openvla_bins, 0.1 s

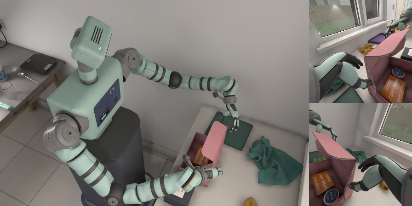R 233 288 1161, 9 15 98, 99 -6 -8, 45, tips 13 11 105, 18 68 105, 3 68 105. L 344 114 1309, -36 85 37, -62 -52 59, 45, tips 13 -11 104, 18 -69 106, 3 -69 105. Base. Camera 1251, -3 -66 -75

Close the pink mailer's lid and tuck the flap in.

130 123 132 128 128 128 142 128 128 128 128 128 128 128 128 128 124 132 124 128 128 128 142 128 128 128 128 128 128 128 128 128 128 128 128
